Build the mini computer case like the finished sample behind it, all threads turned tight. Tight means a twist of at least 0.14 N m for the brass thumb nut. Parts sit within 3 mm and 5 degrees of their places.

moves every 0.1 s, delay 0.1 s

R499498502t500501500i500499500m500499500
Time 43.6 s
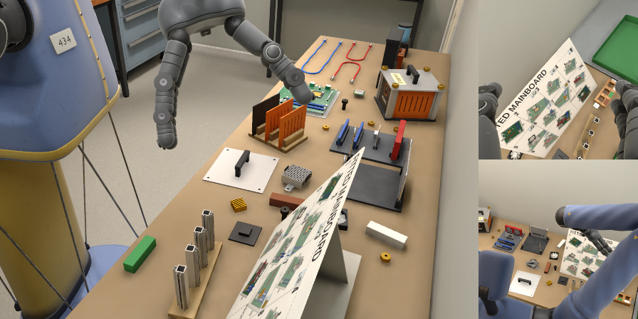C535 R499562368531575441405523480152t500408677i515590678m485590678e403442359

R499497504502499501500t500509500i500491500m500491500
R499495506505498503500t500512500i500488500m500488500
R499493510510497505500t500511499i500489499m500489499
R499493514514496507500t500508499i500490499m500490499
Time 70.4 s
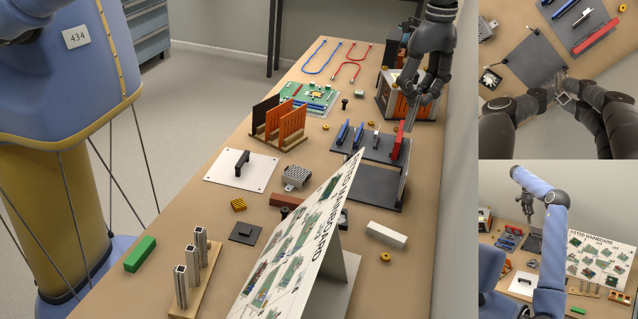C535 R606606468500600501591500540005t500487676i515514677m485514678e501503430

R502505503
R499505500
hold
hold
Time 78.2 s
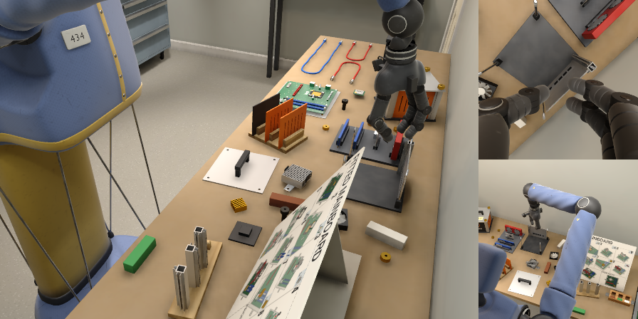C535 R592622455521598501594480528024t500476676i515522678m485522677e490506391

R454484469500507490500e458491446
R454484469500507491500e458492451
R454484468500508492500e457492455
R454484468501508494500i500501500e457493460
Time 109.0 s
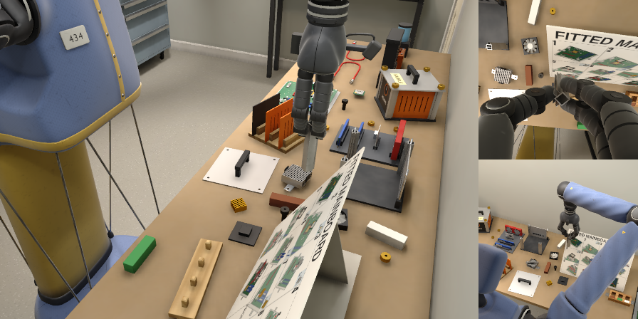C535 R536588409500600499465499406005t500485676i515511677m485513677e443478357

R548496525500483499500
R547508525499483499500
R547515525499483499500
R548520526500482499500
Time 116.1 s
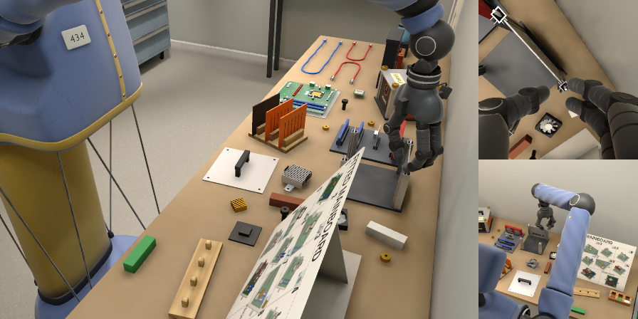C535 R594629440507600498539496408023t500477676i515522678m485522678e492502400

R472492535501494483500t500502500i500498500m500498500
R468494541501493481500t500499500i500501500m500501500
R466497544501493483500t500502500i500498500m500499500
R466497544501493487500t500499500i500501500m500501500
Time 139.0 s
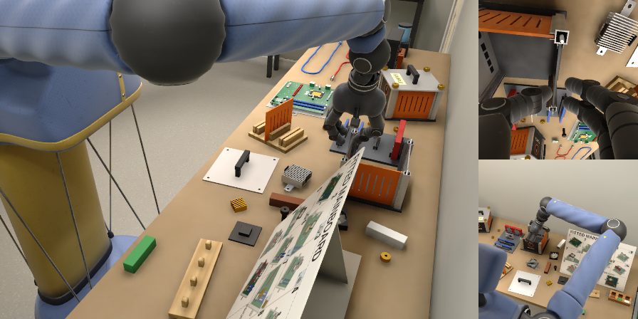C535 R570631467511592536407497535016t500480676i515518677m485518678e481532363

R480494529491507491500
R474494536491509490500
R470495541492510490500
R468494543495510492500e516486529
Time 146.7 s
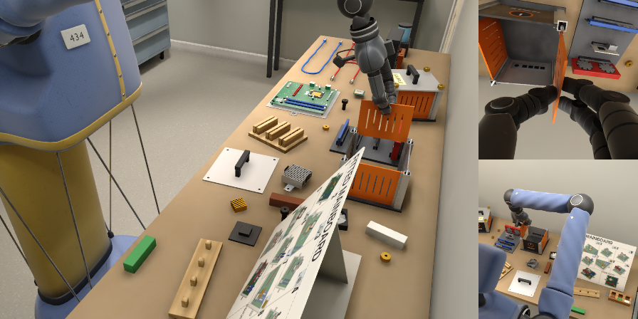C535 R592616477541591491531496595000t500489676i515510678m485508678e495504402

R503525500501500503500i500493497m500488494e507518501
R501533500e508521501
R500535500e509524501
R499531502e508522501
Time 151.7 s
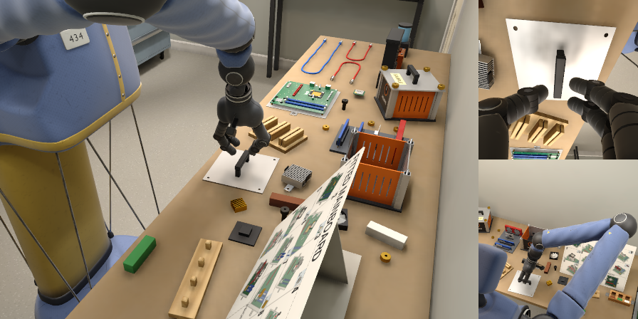C535 R505646476507595531406496533028t500474677i515524678m485525678e470515358

hold
R498509502499500500500
R498518503498500500500e510511506
R499522503e510514505
R500519502e506513500
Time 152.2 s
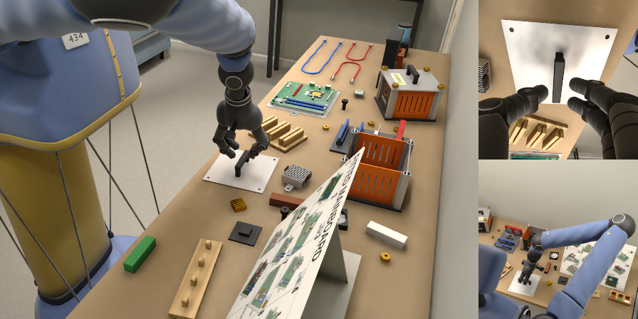C535 R504650477506595530406496533028t500474677i515525678m485525678e473517359

R499512501
hold
hold
Rt500505500i500495500m500495500
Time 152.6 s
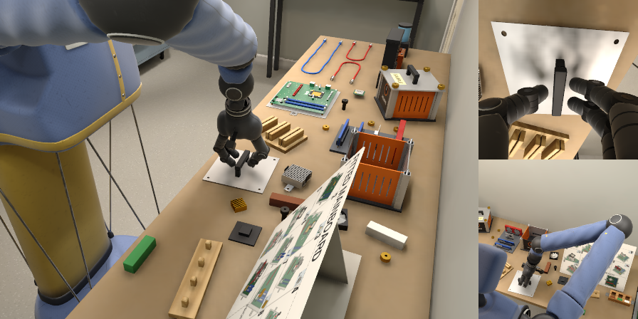C535 R504656477507595529406496534028t500474677i515525678m485525678e475520360

Rt500506500m500494500
Rt500506500i500495500m500494500
Rt500506500i500495500m500494500
Rt500506500i500495500m500494500
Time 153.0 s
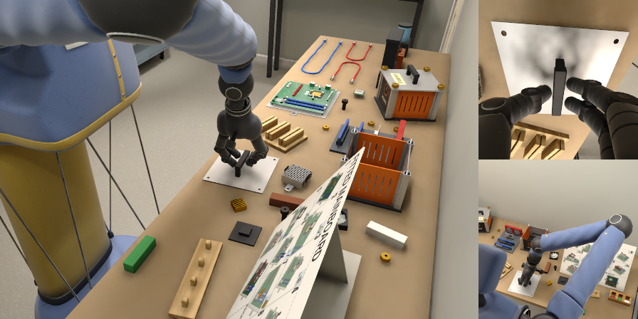C535 R504655477507595529406496534018t500480677i515520678m485520678e475520360

Rt500501500i500495500m500494500
Rt500502499i500499499m500498499
Rt500509496i500494497m500494497
Rt500517493i500490496m500489495
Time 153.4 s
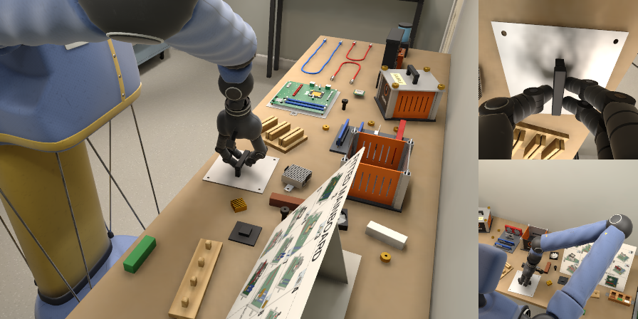C535 R504655477507595529406496534012t500482677i515517678m485516679e475520360

Rt500521490i500486494m500484493
R499498501t500520491
R499494501i500486494
R499488501
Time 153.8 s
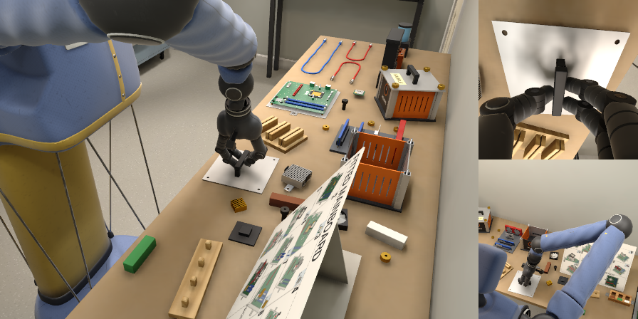C535 R504656477507595529406496534009t500484676i515516678m485516678e475520360

R500479501
R501473501
R506475500
R513481498e493488498
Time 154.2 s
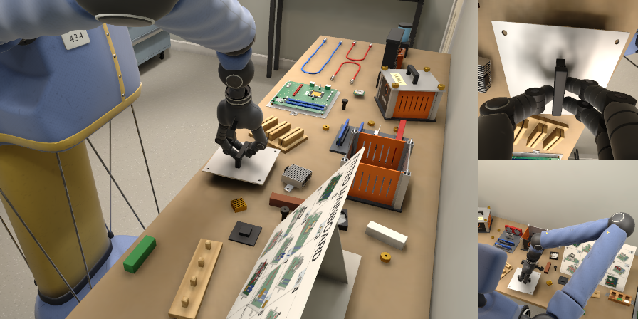C535 R505647477507595529406497534009t500484676i515516678m485516678e472515360

R522482496e494489499
R531479495500501500500e495490500
R538476493e496490501
R544473491e497488503
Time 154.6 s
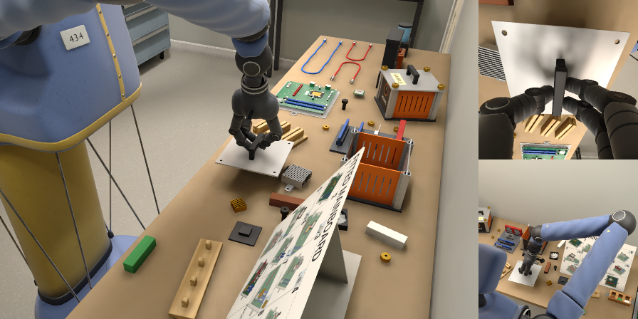C535 R516640475507595529406496534009t500484676i515516678m485516678e470510360

R548471490500501500500e498488504
R547471491e500489506
R547473491e503491509
R548476491500501499500e506492511
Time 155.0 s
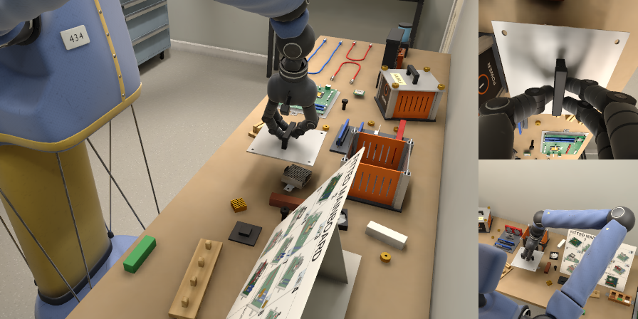C535 R536628470506595529406495535009t500484676i515516678m485516678e470505362

R548482491e509496512
R547487490500501500500e511500513
R547492491e514504515
R548495490500501499500e516506517
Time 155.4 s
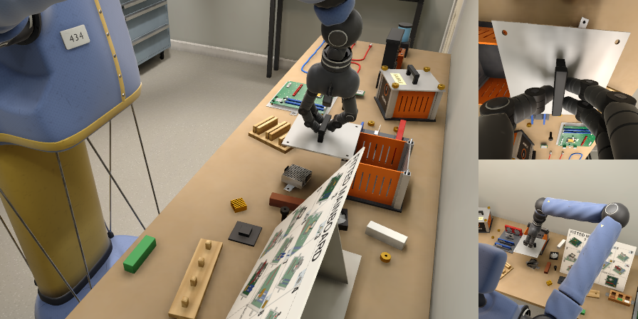C535 R557622466506595530407495536009t500484676i515516678m485516678e474502368

R547498491500501499500e518507519
R546499491e518508520
R540498493500501499500e517508519
R534499493e515508517
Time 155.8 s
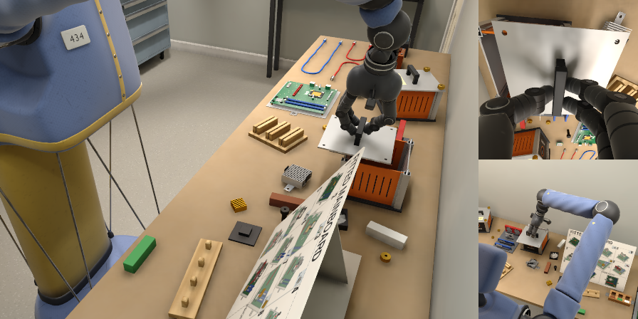C535 R577622462506595530407494536009t500484676i515516678m485516678e481504376

R525499495e512507513
R517499497e509506510
R508499499
hold
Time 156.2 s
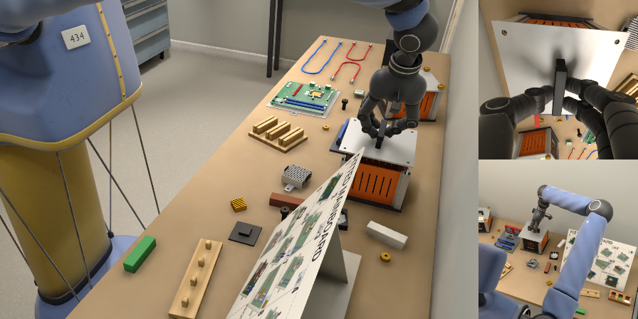C535 R587622459506595530407494537009t500484676i515516678m485516678e485506382

R499499501
hold
hold
R500502501499500500500
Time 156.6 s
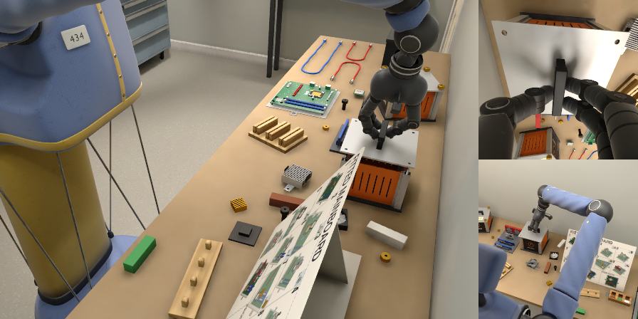C535 R587623459507595530407495537009t500484676i515516678m485516678e486507382

R500505501498500499500
R499505501
R499502501
R499502501
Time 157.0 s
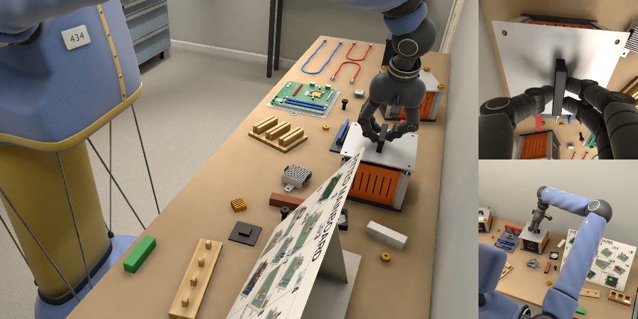C535 R587625459508596529407496537009t500484676i515516678m485516678e486507383

R499503501
R499504501
R500505501
R500505501
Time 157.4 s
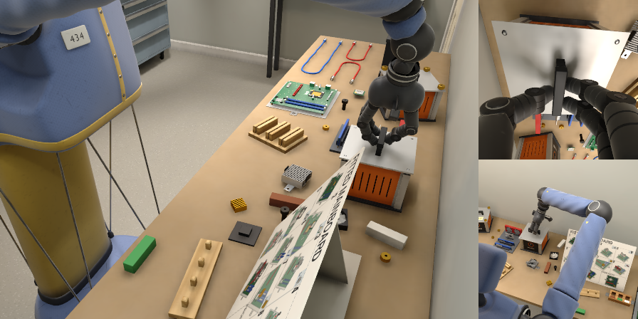C535 R587627459508595529407496537009t500484676i515516678m485516678e487508383

R499504502
R499501502
R499500501
hold
hold
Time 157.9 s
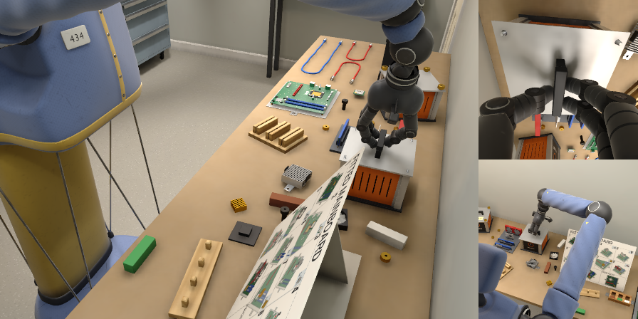C535 R587629459508595529407496537009t500484676i515516677m485516678e487510383

R499501501t500510496i500493498m500492497
Rt500499500i500499500m500499500
Rt500498500i500501500m500501500
R500501502t500498500i500503500m500503500
Rt500497500i500504500m500504500
Rt500493500i500507500m500508500
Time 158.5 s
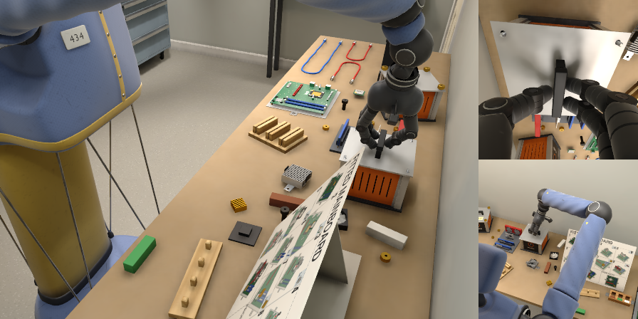C535 R587630459508595529407496537015t500481677i515518678m485518678e487510383

Rm500506500
hold
hold
hold
R499492501
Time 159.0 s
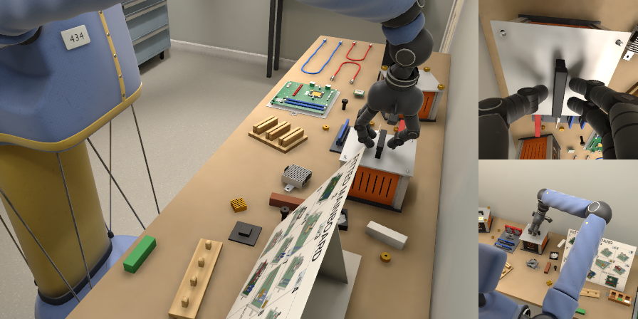C535 R587629459508595529407496537027t500474677i515524678m485524678e487510383

R499481501
R499472501
R499469502e496484505
R499475502
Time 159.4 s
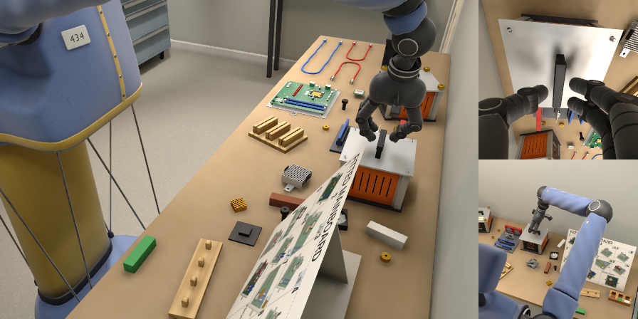C535 R587623459508595529407497537028t500474677i515524678m485524678e486507382

hold
R500497501
hold
hold
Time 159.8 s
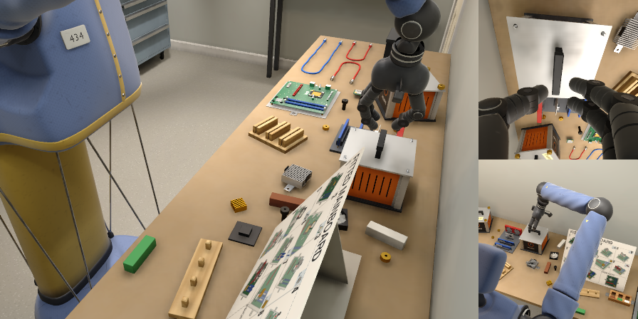C535 R587617459508596529407496537028t500474677i515524678m485524678e485503383

B500499504
B500496515
B501491531
B502487546
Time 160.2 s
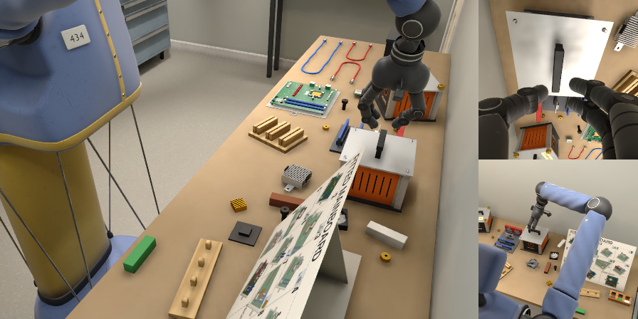C535 R588617462507595529407496535028t500474677i515524678m485524678e487503385

B502484559
B502482566
B502481570
R498498502500500500500 B503481570
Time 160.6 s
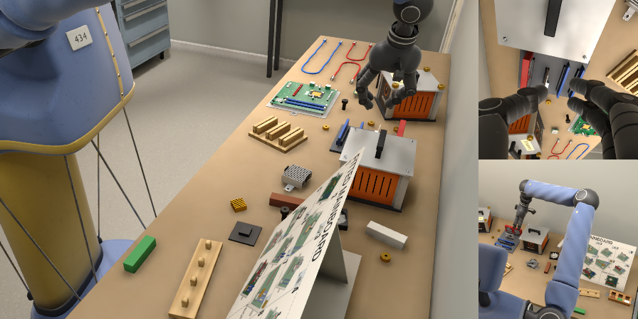C535 R592617490502595530402496520028t500474677i515524678m485524678e504503397

B503482564
B502485555
B501489542
B501493526
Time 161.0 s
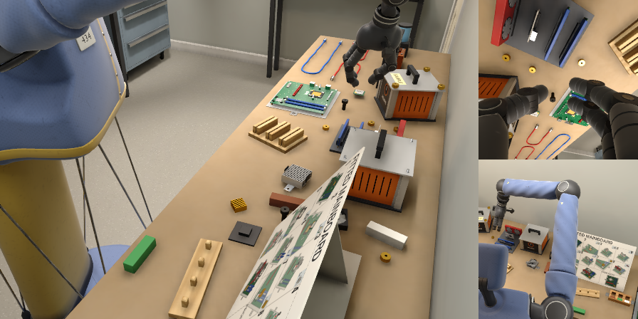C535 R590617523496595530400496501028t500474677i515524678m485524678e521503416

B500497511
hold
hold
hold
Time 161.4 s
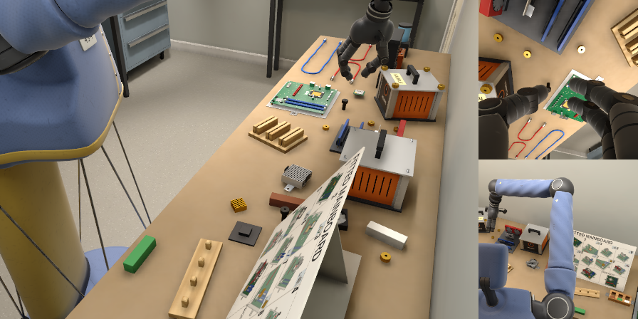C535 R588617531495595529400496496028t500474677i515524678m485524678e525503421

hold
R499494501
R500491501
R505501503497501499500
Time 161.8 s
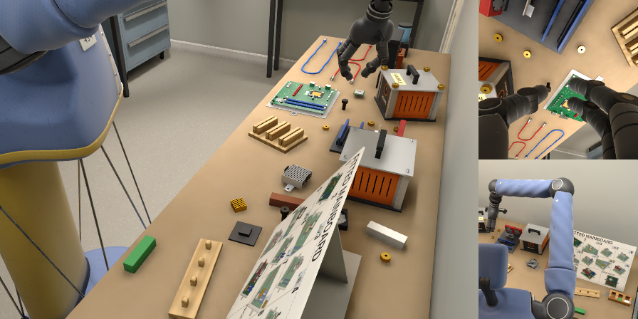C535 R588616531495595529400496496028t500474677i515524678m485524678e525502421

R512517505494501499500m500499500
R521531509490502499500
R529538510487503499500t500501500
R531543511486504498500i500499500
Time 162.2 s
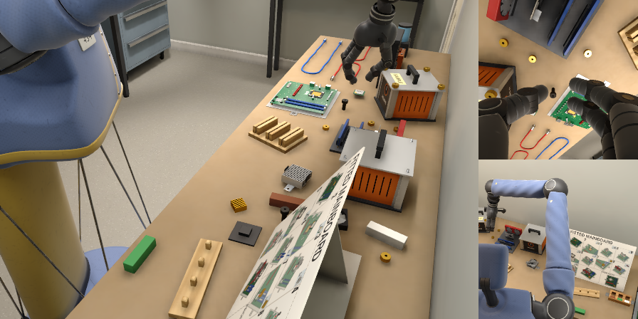C535 R594622532496597522400497498027t500474677i515524678m485524678e527504432

R530543510486504497500
R524539508488503497500e505541562
R517535506491502498500e505546544
R508531502e506541524
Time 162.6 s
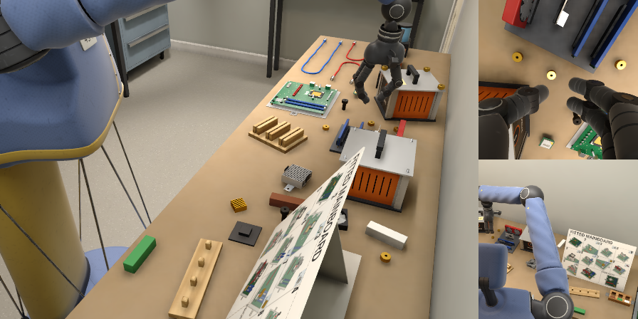C535 R607640536499600504400498504026t500475677i515524678m485524678e529517459

R502523500e505529509
R499515500
R498510500
R498506501
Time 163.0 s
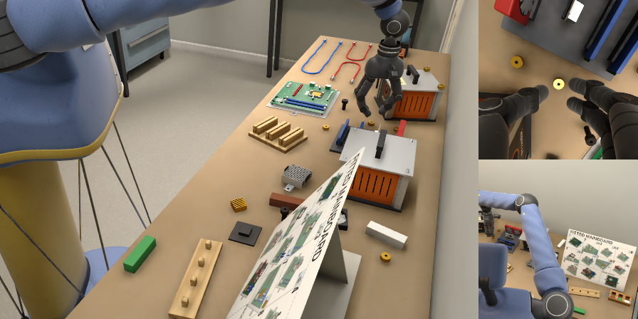C535 R609651536499600500400499504026t500475677i515523678m485524678e531529464

R499502501
hold
R499499500
hold
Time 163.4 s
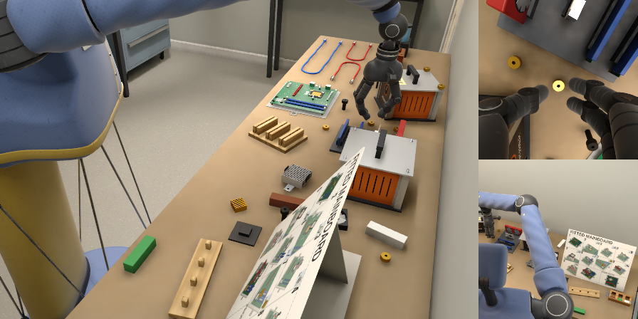C535 R609653537500600500400500504026t500475677i515523678m485524678e531530464

hold
R500507501
R501514501499501499500
R500517501
R499514501t500504500i500497500m500496500
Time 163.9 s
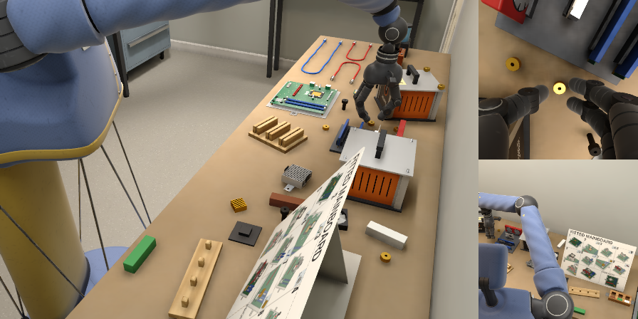C535 R610656536500600500400500505026t500475677i515523678m485524678e532532465

R499507500t500505500i500491500m500495500e502516501
Rt500505500i500496500m500495500e501510501
Rt500505500i500495500m500495500
Rt500505500i500496500m500495500
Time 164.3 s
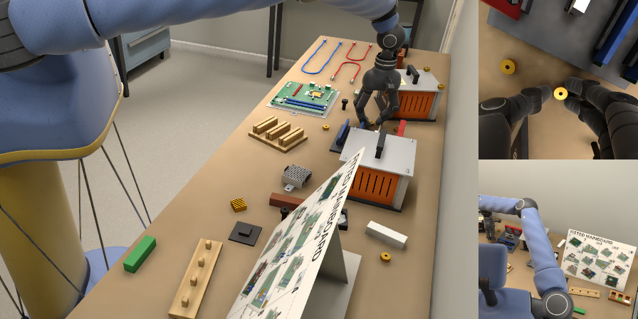C535 R610660536501600500400501505017t500480677i515518678m485519678e532536465

Rt500502499i500498499m500498499
Rt500505497i500496498m500496498
Rt500509496i500494498m500493497
hold
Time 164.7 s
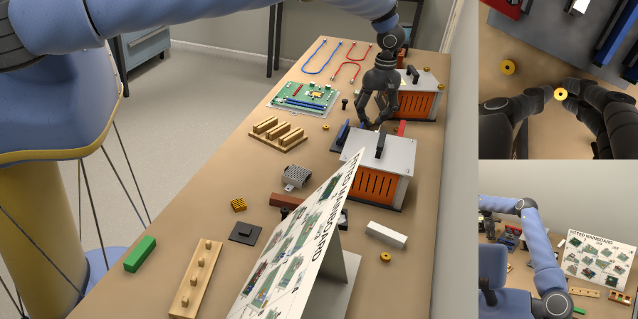C535 R610660536501600500400501505011t500483676i515515677m485517678e532536465

R499494500
R499488500500499500500i500495498m500493498
R499480495500493500500
R498474488500486500500
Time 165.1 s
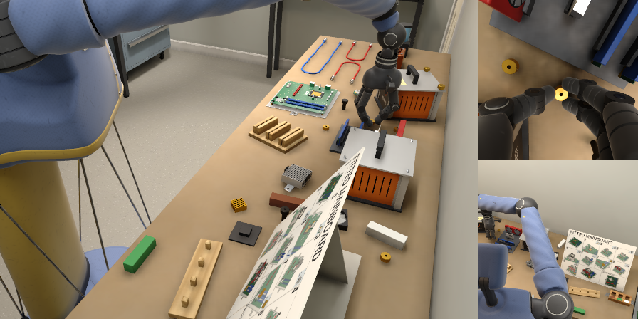C535 R610658536500600500400501505008t500485675i515514677m485516678e532534465

R499470479500478500500
R499471472500471500500e498476478
R499473467500465500500e499479475
R499475464500462501500
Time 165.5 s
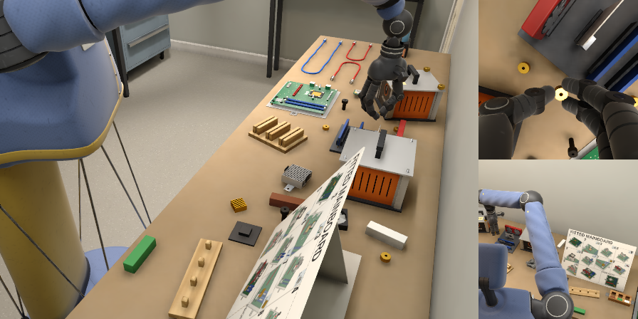C535 R610647528501600500403501474008t500485675i515514677m485516678e531523456

R499476462500458501500
R499477459500455500500
R499479456499453500500
R499481456499452500500
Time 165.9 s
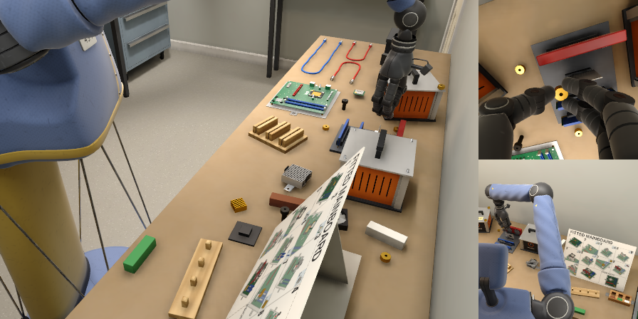C535 R610638511501600500436501423008t500485675i515514677m485516678e528509444

R499483457500452501500
R499484455500451501500
R499486457500453500500
R499487460500456500500e491484484
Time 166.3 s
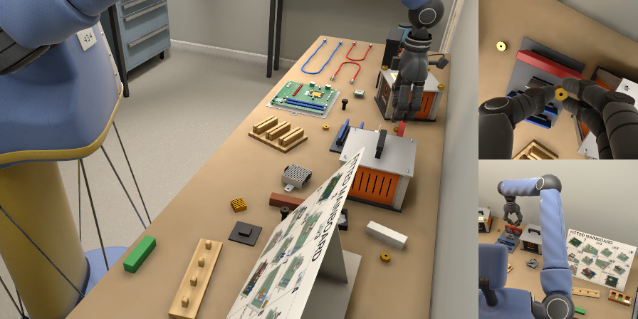C535 R610631492500600500501500400008t500485675i515514677m485516678e522495435

R499489463499460500500e496494479
R499492466499463500500e499500477
R499494471500469500500e500502480
R499498479500476500500e501505486
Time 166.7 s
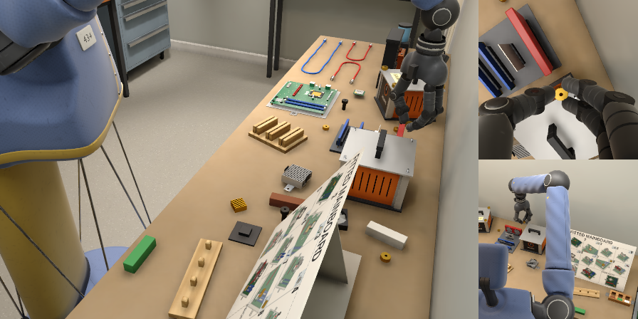C535 R610627476500600500558500419008t500485675i515514677m485516678e519489426

R499500487499484500500e503508492
R498501495e505510495
Re505510497
R499500501500500500500
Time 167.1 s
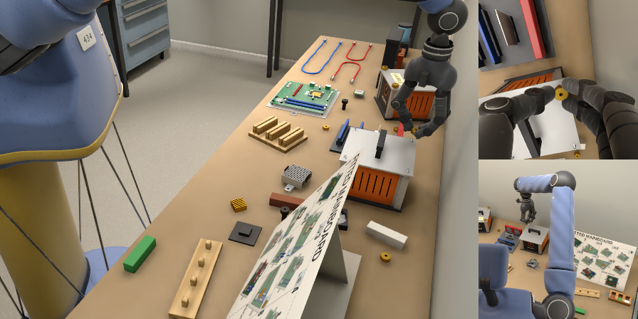C535 R610627469500600500577500436008t500485675i515514677m485516678e519489420

hold
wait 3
R499498501
R499497502
hold
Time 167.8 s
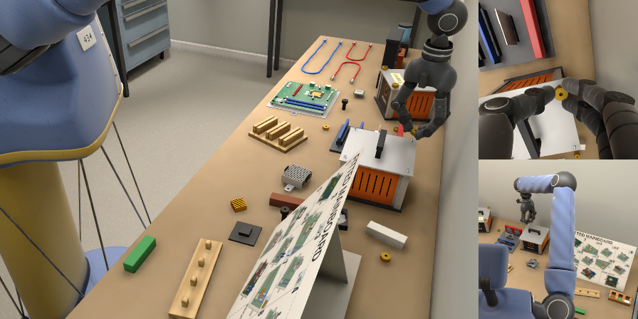C535 R610627469500600500577500436008t500485675i515514677m485516678e519490419

Rt500506498i500494498m500492497
hold
hold
R498502501
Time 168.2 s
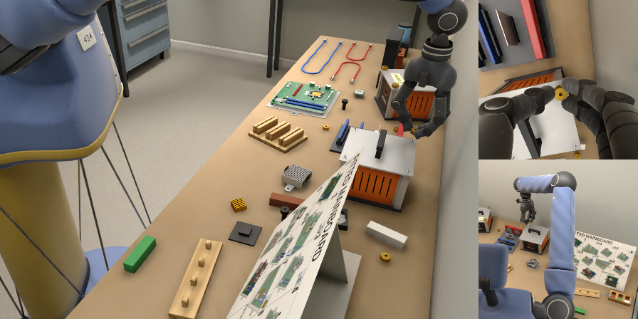C535 R610627469500600500577500436008t500484676i515513677m485516678e519490420

R498505501e506512497
R498506501e507515494
R498504501e507514495
R498503501e505511498
